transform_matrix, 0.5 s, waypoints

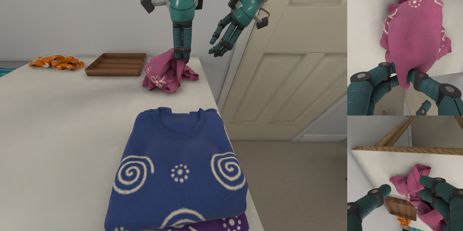R 658 -139 916, 29 44 -85, -95 6 -30, 43, tips 0 -31 145, 12 29 146, -12 29 146. L 567 -23 924, 28 -5 -96, 96 0 28, 2, tips 0 9 143, 12 -10 145, -12 -10 145. Base. Head 0 45. Camera 189 0 1048, 71 0 -71, 0 -100 0
right matrix: 0.078 -0.953 0.294 0.658 -0.898 0.061 0.435 -0.139 -0.432 -0.298 -0.851 0.916; gripper: 0.043; thumb: 0.000 -0.031 0.145; index: 0.012 0.029 0.146; middle: -0.012 0.029 0.146
left matrix: 0.020 0.959 0.282 0.567 0.999 -0.005 -0.054 -0.023 -0.050 0.283 -0.958 0.924; gripper: 0.002; thumb: 0.000 0.009 0.143; index: 0.012 -0.010 0.145; middle: -0.012 -0.010 0.145
base: 0.000 0.000 0.000
head: 0.001 0.787

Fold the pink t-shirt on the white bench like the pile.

right matrix: 0.077 -0.953 0.294 0.658 -0.899 0.061 0.435 -0.139 -0.432 -0.298 -0.851 0.916; thumb: 0.000 -0.030 0.145
left matrix: 0.014 0.975 0.223 0.547 0.997 0.003 -0.075 -0.005 -0.074 0.224 -0.972 0.945; gripper: 0.001; thumb: 0.000 -0.002 0.138; index: 0.012 0.000 0.141; middle: -0.012 0.000 0.141
